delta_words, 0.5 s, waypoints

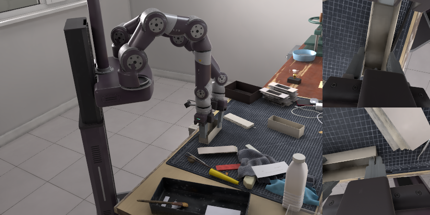R 139 813 1315, -1 100 1, -52 0 -85, 2. L 198 815 1411, -18 94 -30, -86 0 52, 48. Camera 858, -3 45 89, 100 7 0

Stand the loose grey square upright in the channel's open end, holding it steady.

R left 1 down 2 near 1 tipaway 0 open 15 L left 1 tipaway 0 close 3
